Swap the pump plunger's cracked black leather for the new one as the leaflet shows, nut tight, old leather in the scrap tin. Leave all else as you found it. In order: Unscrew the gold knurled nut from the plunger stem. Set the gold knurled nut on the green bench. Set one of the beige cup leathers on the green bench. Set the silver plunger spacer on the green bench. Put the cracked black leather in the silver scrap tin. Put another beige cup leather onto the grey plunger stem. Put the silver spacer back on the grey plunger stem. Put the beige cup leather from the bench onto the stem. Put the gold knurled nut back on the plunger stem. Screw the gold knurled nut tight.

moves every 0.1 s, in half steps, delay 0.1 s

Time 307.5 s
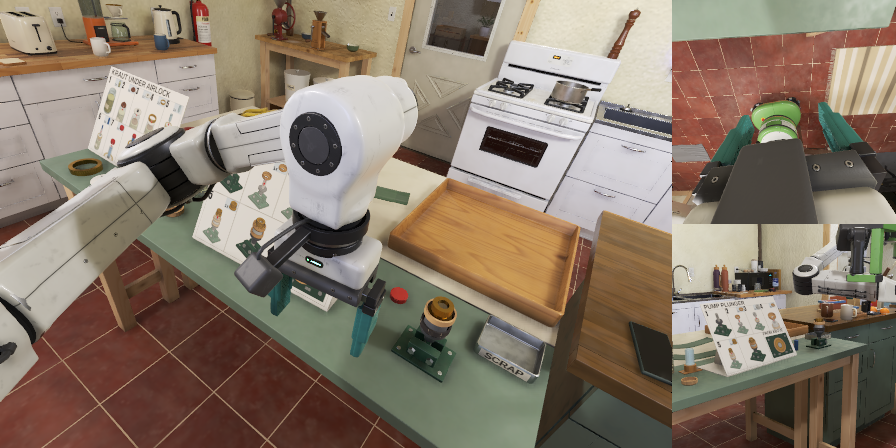C535 R504581313499600500588500453094e447559360

hold
R500496500
R500486500e500486500
R500472500e500472500
R500460498e500460500
R500452500e502456498
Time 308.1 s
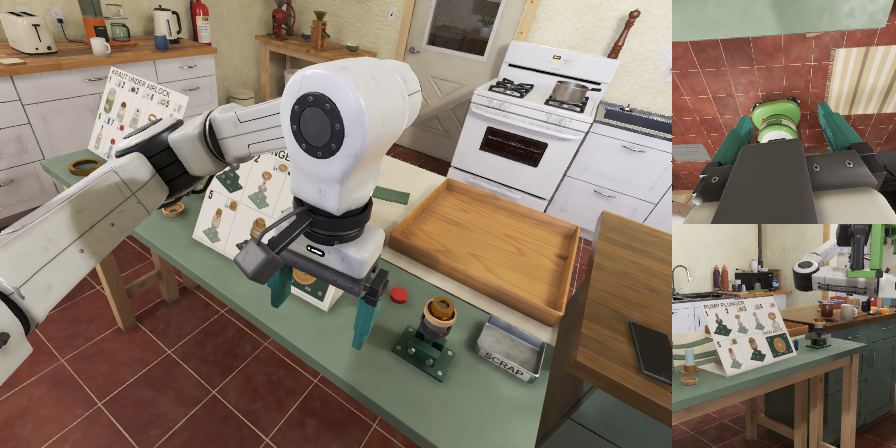C535 R504577313499600500588500453094e447556360

R500452500e500456500
R498456500e500458500
R500458500e500458500
R500458500e500460500
R500462498e500462500
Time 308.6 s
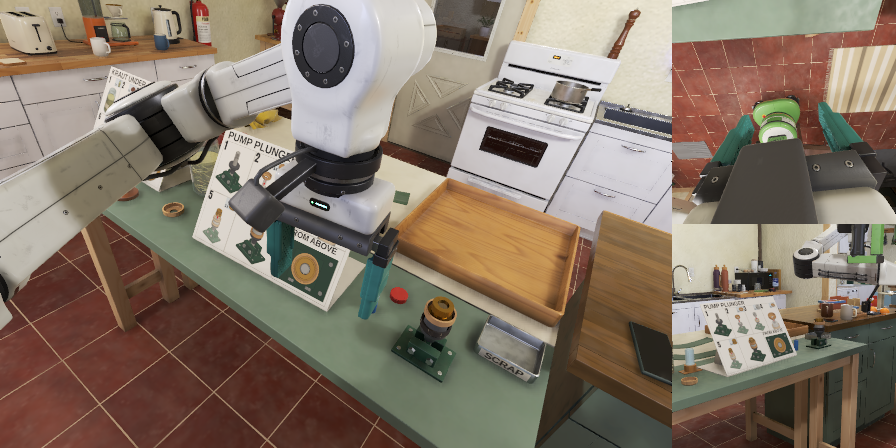C535 R504565314499600500588500453094e447544360

R500464498e500464500
R500466500e500466500
R500464500e500464500
R500464500e500464500
R500464500e500464500
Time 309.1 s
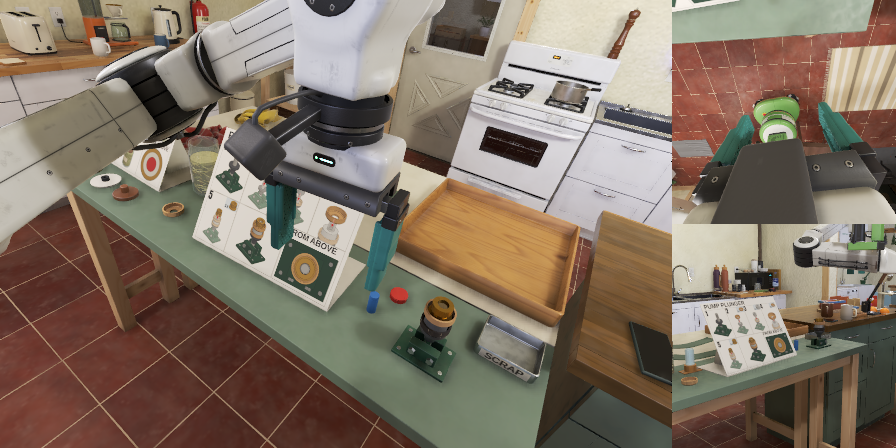C535 R504555313499600500588500453094e448534360

R498462500e500464500
R498462500e500462500
R500468498e498464502
R500480498
R500492500
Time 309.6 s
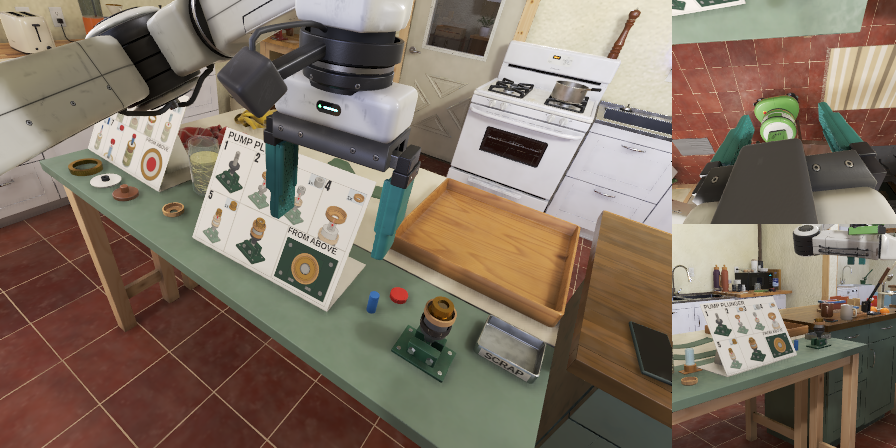C535 R504546313500600500588500453094e447524360

hold
hold
hold
hold
B501500500
B504500500
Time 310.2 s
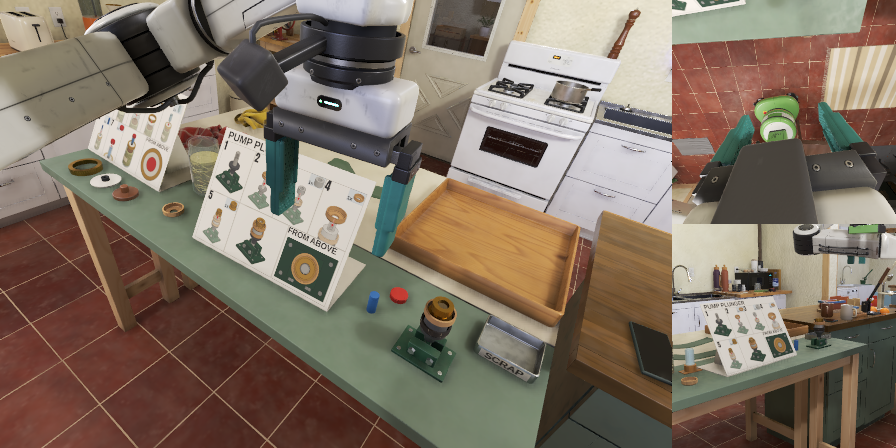C535 R504545313499600500588500453094e447524360

B508500500
B513500500
B519500500
B523500500
B526500499
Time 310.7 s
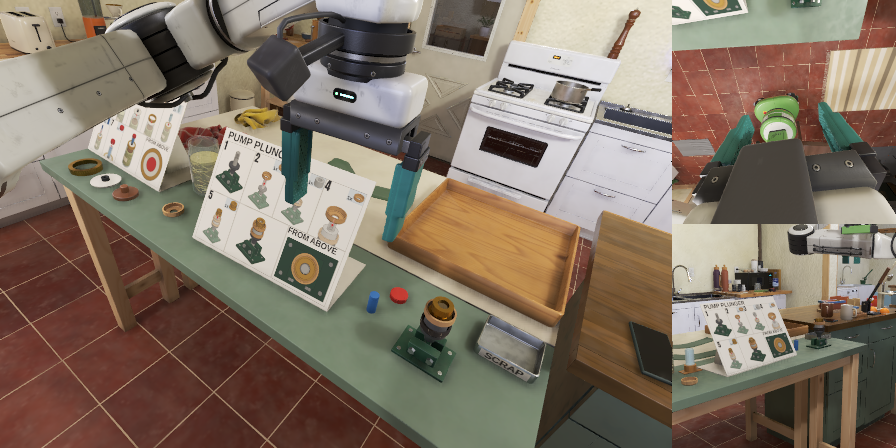C535 R508545320499600500588500453094e450524366

B530500499
B533500500
B535500500
B536500499
B537500499
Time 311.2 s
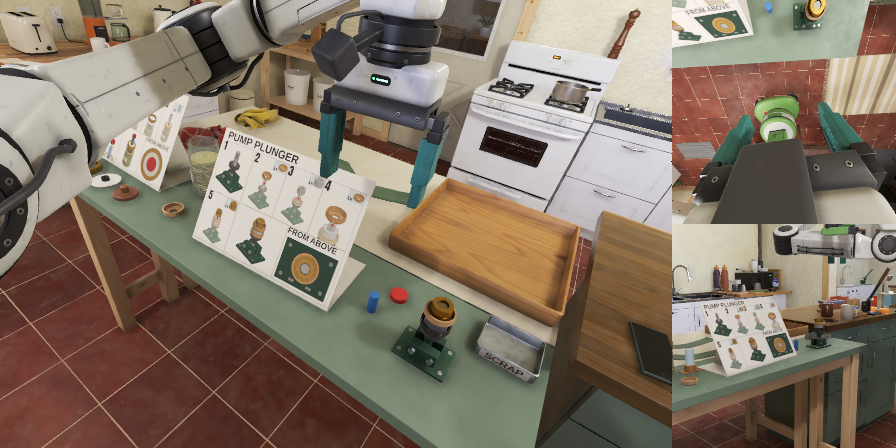C535 R516545335499600500588500453094e458524381

B537500500
B535500500
B534500500
B532500500
B529500499
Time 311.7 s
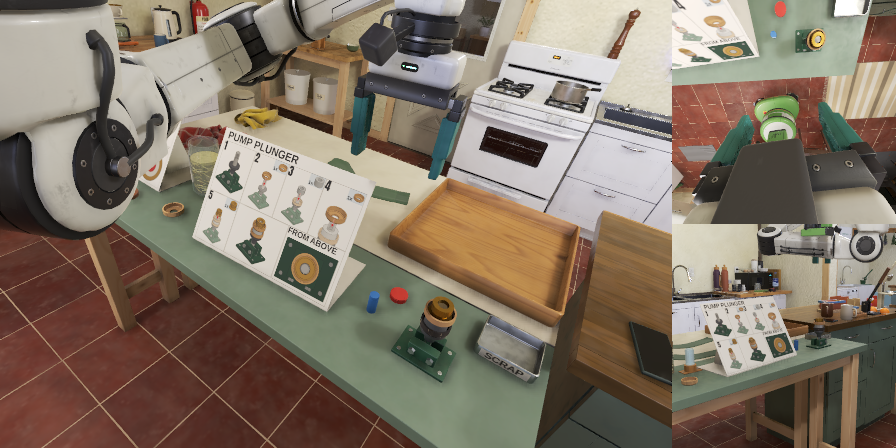C535 R526545353499600500588500453094e468524398

B525500499
B521500500
B516500500
B511500500
B507500500
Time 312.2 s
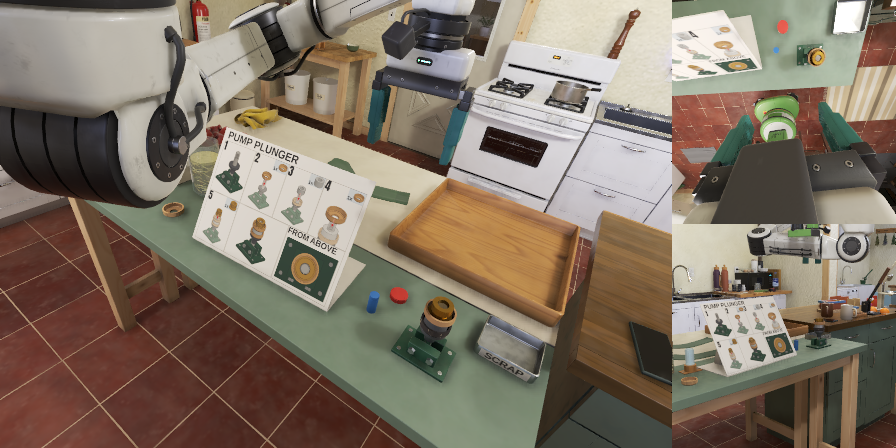C535 R531545363499600500588500453094e474524410

hold
hold
hold
R500500500
hold
hold
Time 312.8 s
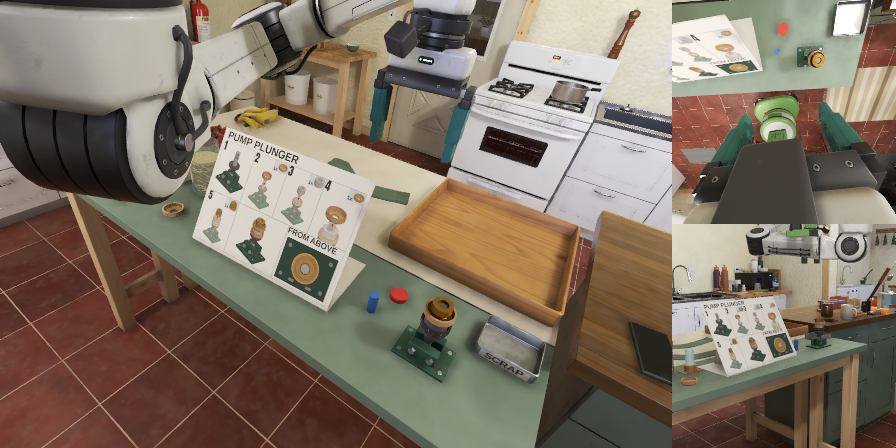C535 R532545364499600500588500453094e475524411

R509514497500510500460e496494501
R517530493500520500500e500488498
R524540492500528500500e500484498
R530546491500534500500e500476498
R532550491500536498500e501468496
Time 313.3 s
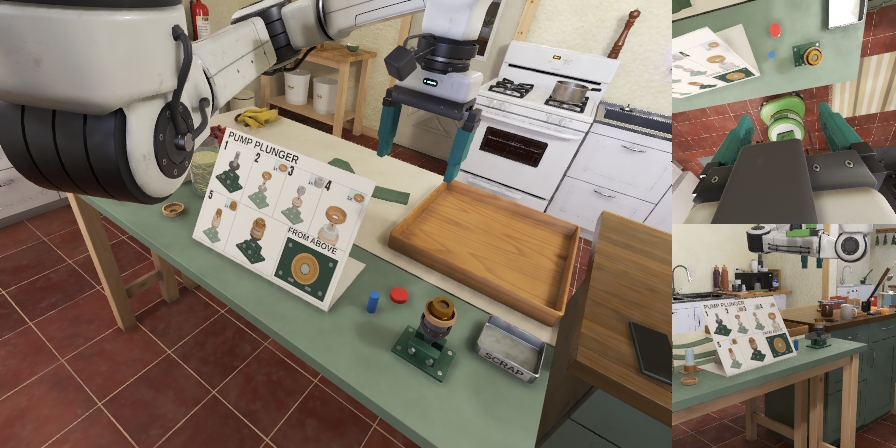C535 R536552363499600500579501439090e475521411

R530552489500536498500e507476495
R530550489500536500500e519500497
R530550489498536500500e527524496
R532550489498536498500
R530552491500534498500
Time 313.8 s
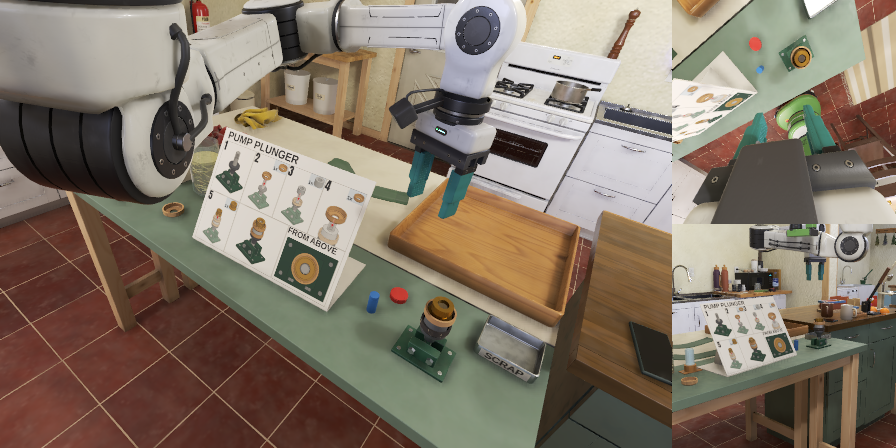C535 R544566360499600500554500416054e479519410

R530552491500534500500
R530550489500536500500
R530550489500536498500
R528552490500536498500
R528552490500536500500e528524488
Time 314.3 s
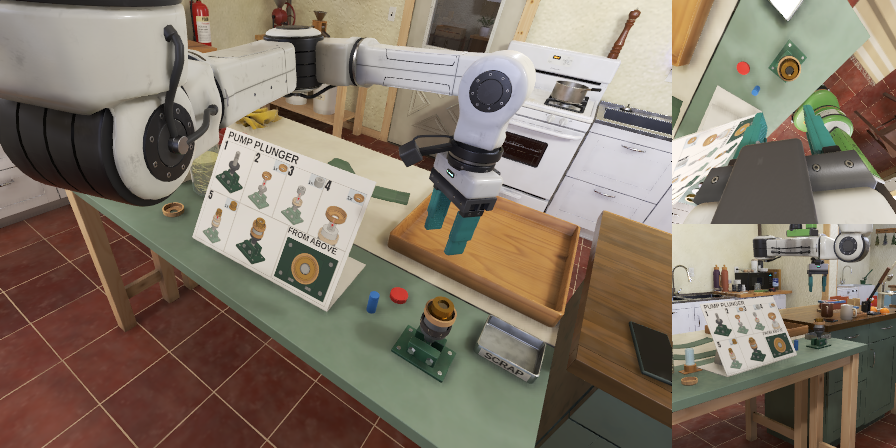C535 R552581357500600500524500403054e487529408

R528552490502534500500e524520490
R528552490500534498500e522526489
R526552492500534498500
R521550493500532500500
R515540494500528500500
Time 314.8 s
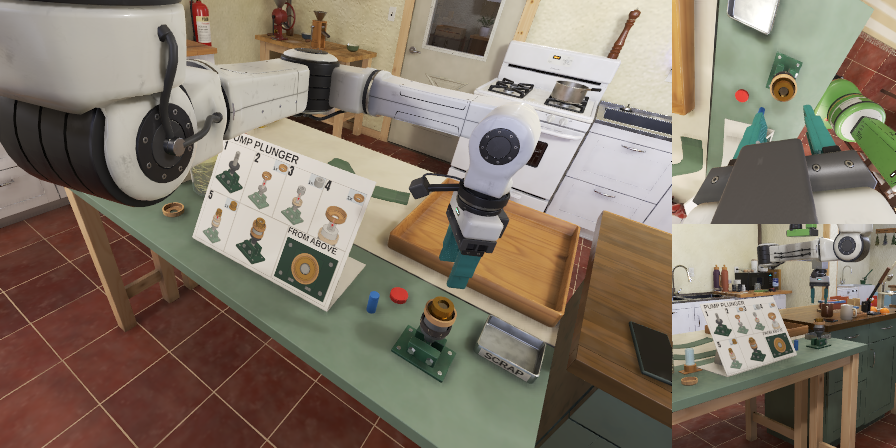C535 R560595355500600500491500400054e493536405

R509526495500516500500
R502512498
hold
hold
hold
hold
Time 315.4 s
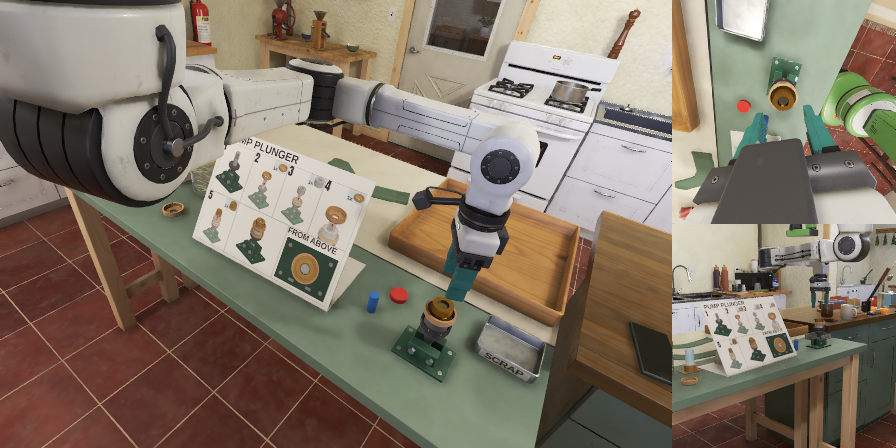C535 R561600355500600500481500402054e495540404

hold
Re502476502
Re504450503
Re508432501
Re509422495
Re512422490
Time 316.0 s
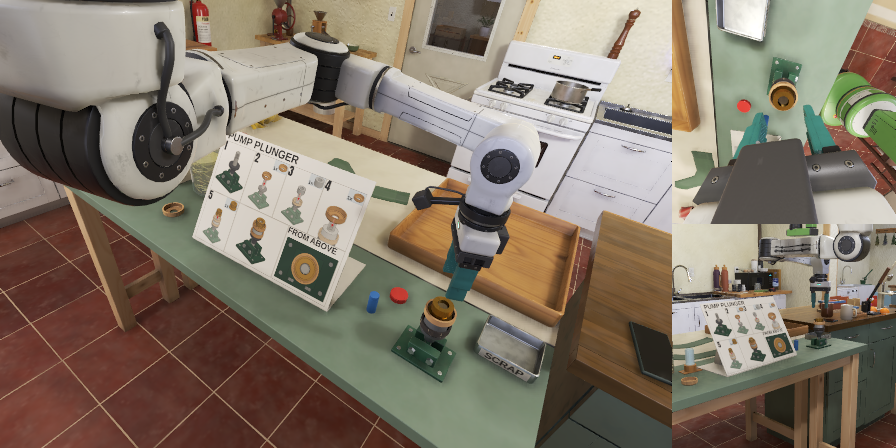C535 R561600355500600500482500402054e496531404

Re512426486
Re513430484
Re513434480
Re514434476
R498500500500502500500e514440474
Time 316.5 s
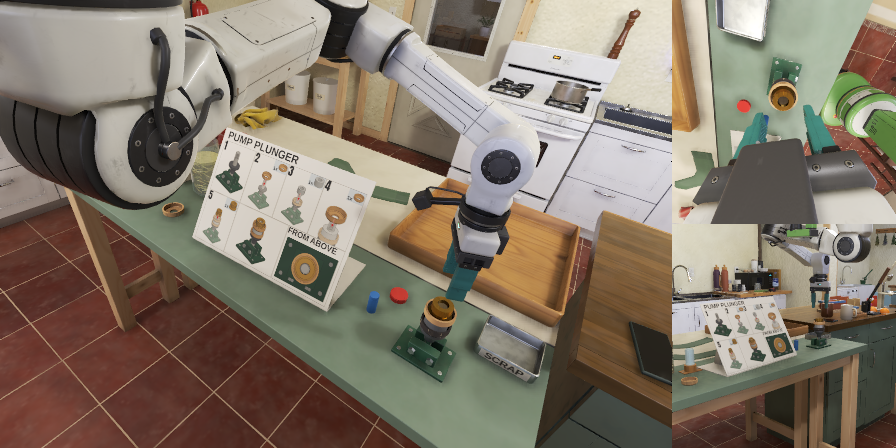C535 R561600355500600500482500402054e500511400

R500498498e509462483
hold
hold
hold
R500520500500510500500
R500540502500520500500
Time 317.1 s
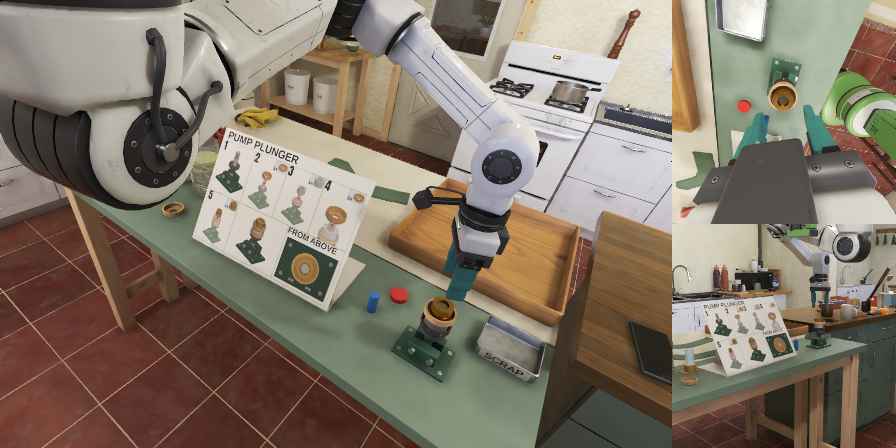C535 R561600355500600500481500402054e502503397

R500556502500528500500
R500560500500534500460e514538502
R500552500500530500460
R500538500500520500460
R500520500500510498500
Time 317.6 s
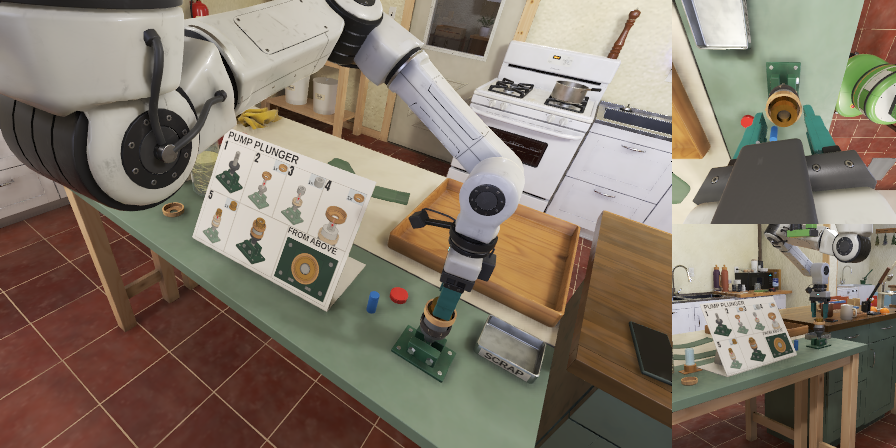C535 R562613355499600500457500410054e505512397

R500506500500504498460
R498500500500500500462
hold
hold
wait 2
R498500500500454500500e503492496
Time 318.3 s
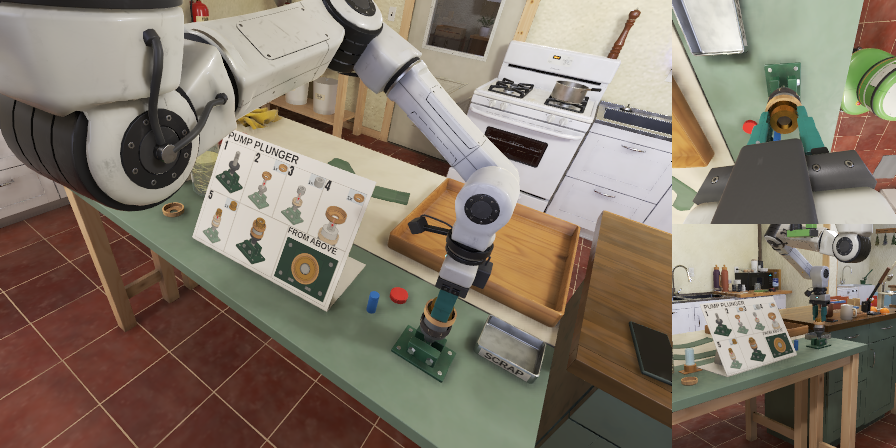C535 R562616355500600500453500412037e505514398

R498500500500410500500
R498500500498392500500e505484493
R498498500498390500500
R498498500498388502500
R498498500498388502500e497508504
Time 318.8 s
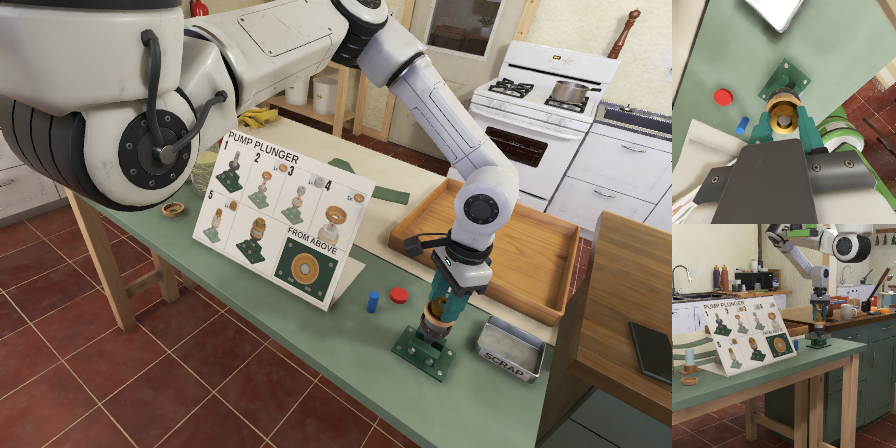C535 R562616355501600500534500406037e506511396

R498498498498388500500
R498498498498388500500
R498498498498390500500e503492496
R498498498498390500500e498502502
R498498498498388500500
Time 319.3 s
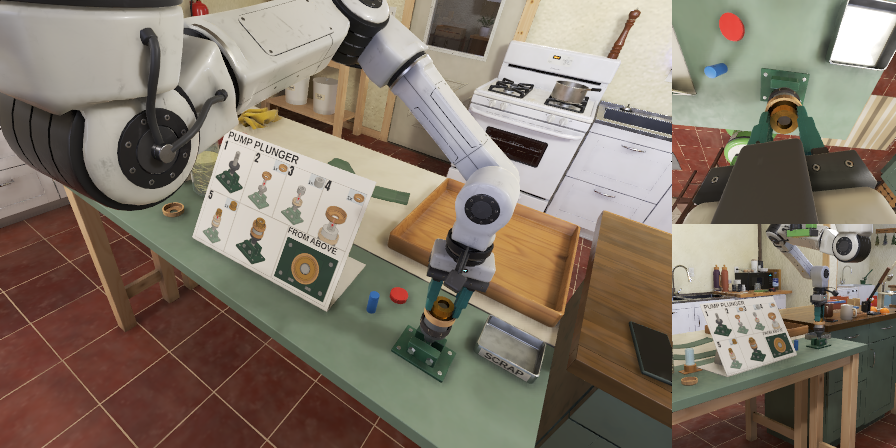C535 R562616355500600501598500480037e507511396

R498498498498388500500
R498498498498388500500
R498500498498396500510e503490496
R498500498500436500508
R498500498500476500500
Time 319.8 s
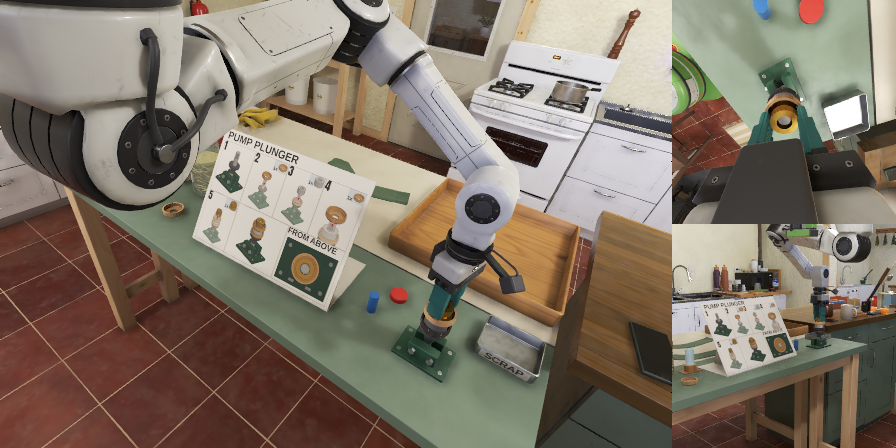C535 R561616355500600500572500569037e507511396

hold
R502498500500506498500
R502498500500546500500
R500498500500588500500e495510505
R500500500500608500500
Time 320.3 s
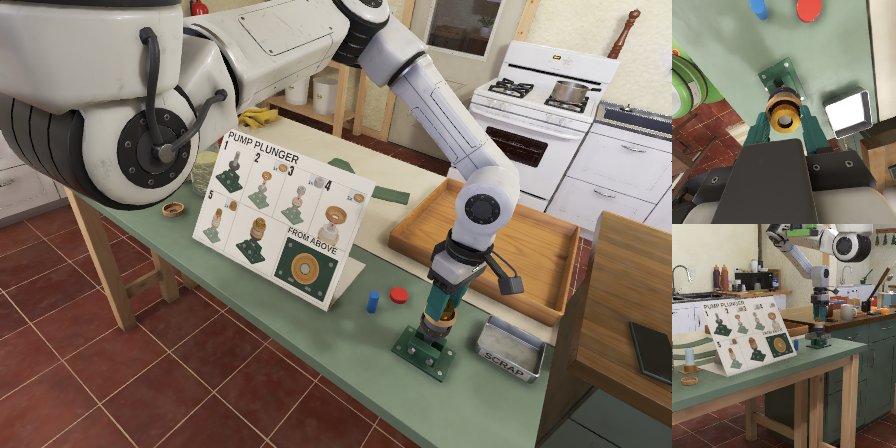C535 R561616355500600500584500555045e507511396

R500498500500610500500e493510507
R500500500500610500500
R500498500500612500500e495510505
R500500500500612500500
R500500500500612500500e495510505
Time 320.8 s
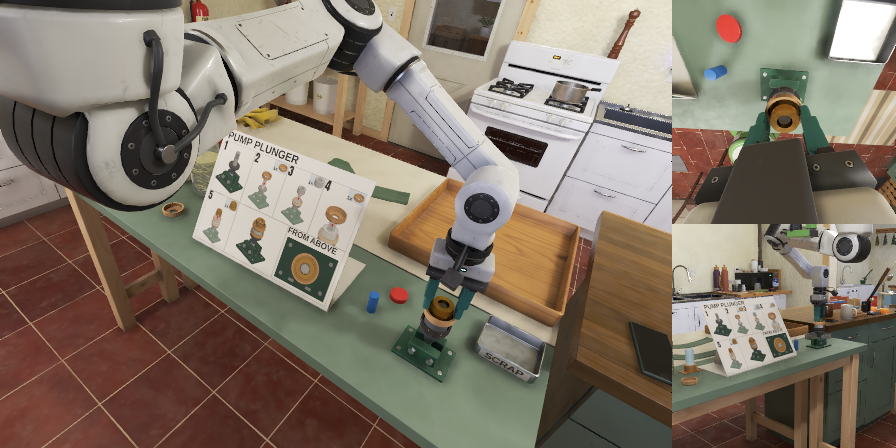C535 R561616355500600500590500456045e505514398

R500500500500610500500
R500498500500610498500e495512505
R500500500500612498500
R500500498502612500500e500508502
R500500500502610500500
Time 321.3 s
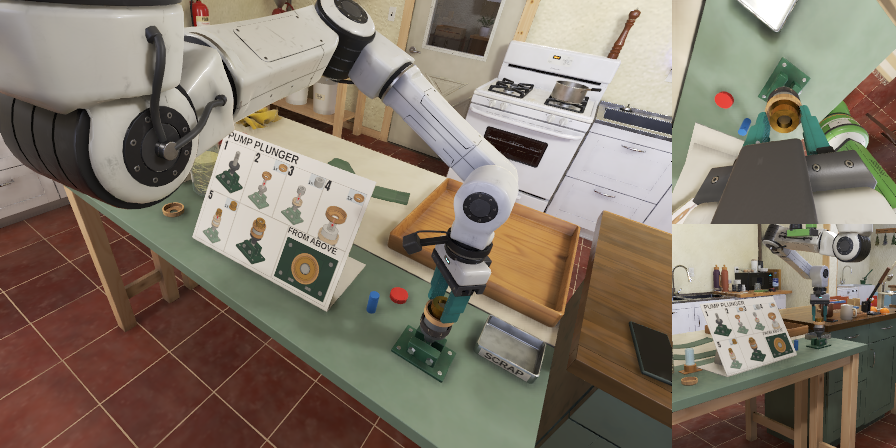C535 R561616355500600499508499400045e503518400

R500498500500612500500e498506502
R500500500500612500500
R500500498500612500500e500504500
R500500500500610500500
R500498500502610498500e498502502
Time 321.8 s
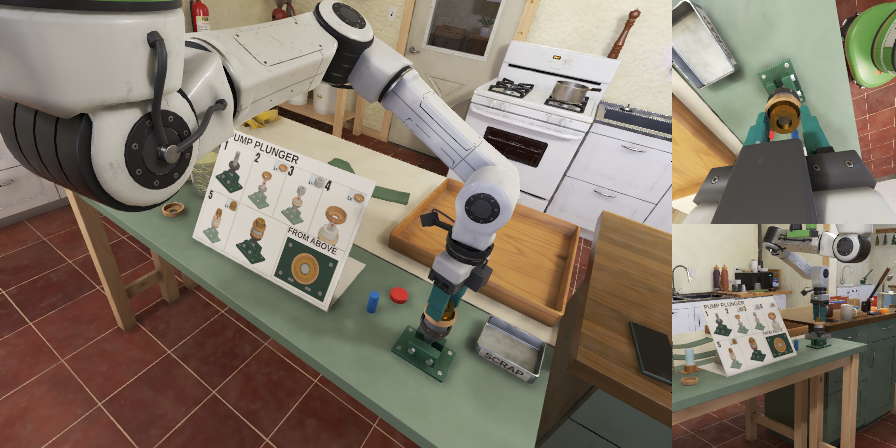C535 R561616355500600499424499435045e503520400

R500498500500612498500
R500500500500612500500e497508504
R500500500500610500500
R500500500502610500500e500500500
R498500500502612500500
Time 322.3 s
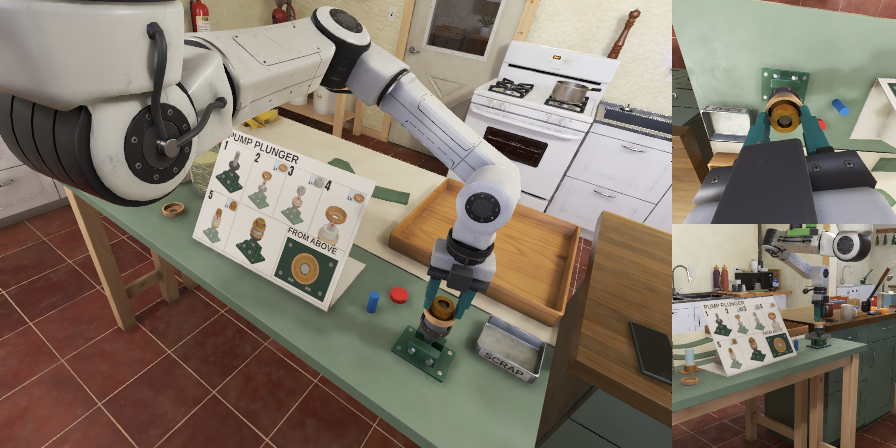C535 R562616355500600500409500541045e502522401

R500498500500612500500e498502502
R500498500500610500500
R500500500500610500500e498500502
R498500498500612500500
R500498500500606500460e498502502
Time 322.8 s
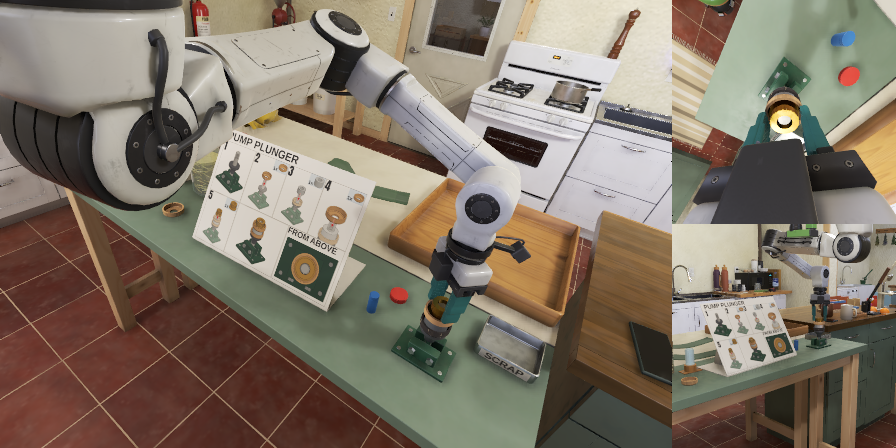C535 R561616355500600500490500599045e502523401

R500500500500570500460
R500500500500530500460
R500500500500508500500
R500498500500502500500
R500500500500500500460
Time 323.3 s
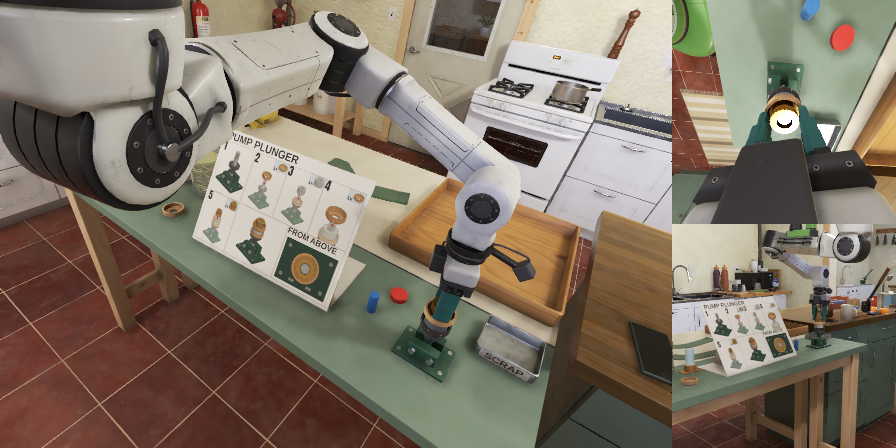C535 R561616355500600500532500595038e502524401

hold
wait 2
R500500500500454500500e500496500
R500498500500408500500
R500498500500390500500e502494498
R500498500500388500500
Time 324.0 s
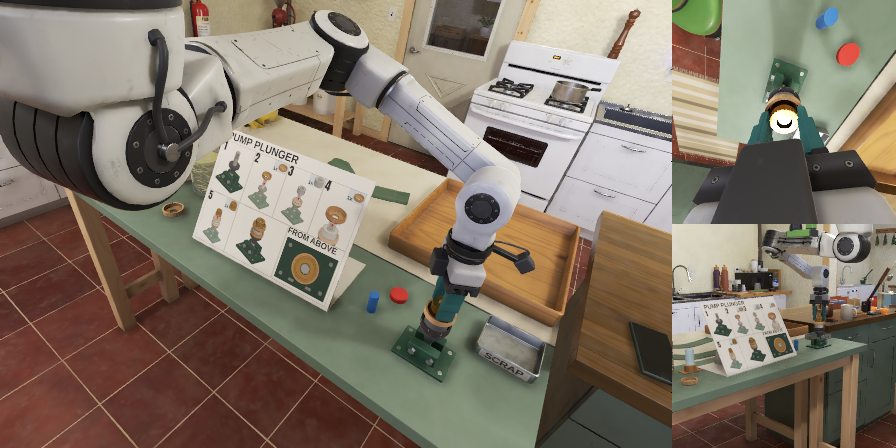C535 R561616355500600500500500600037e502523401

R500498500500388500500e500496500
R500498500500388500500e502494498
R500498500500388500500e502492498
R500498500500388500500e500494500
R500498500498388500500e500490498
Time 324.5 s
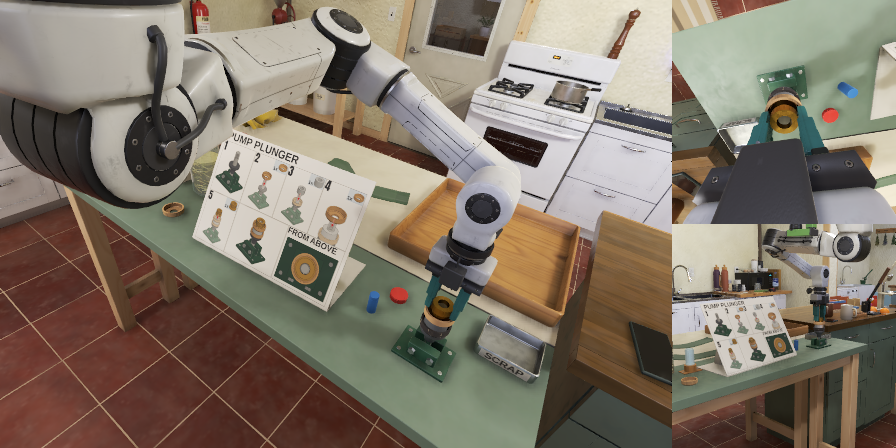C535 R561616355500600500414499550037e502522401

R500498500498388500500
R500498500500388500500e500496500
R500498500500388500500e502492498
R500498500500388500500
R498498500500388500500e503490496
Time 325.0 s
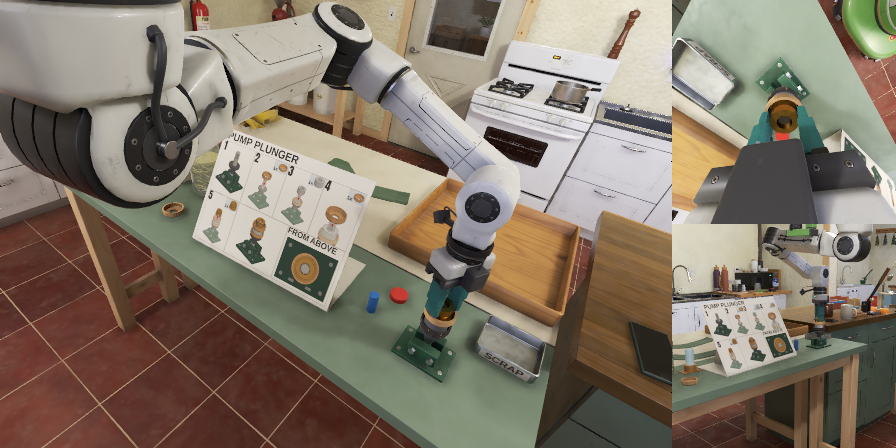C535 R561616355500600500413500451037e503520400

R498498500500388500500
R498498500500388500500e505488495
R498498500500388500500
R498498498500388500500e505486495
R498498500500388500500
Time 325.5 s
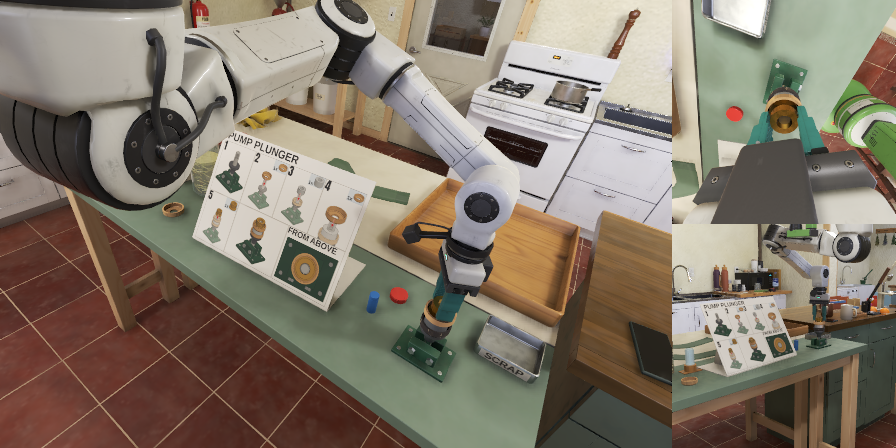C535 R561616355500600500499500400037e503518399

R498498498500388500500e505486495
R498498498498388500500
R498498498498388500500e505488495
R498498500498390500500
R498498498498390500500e505484493
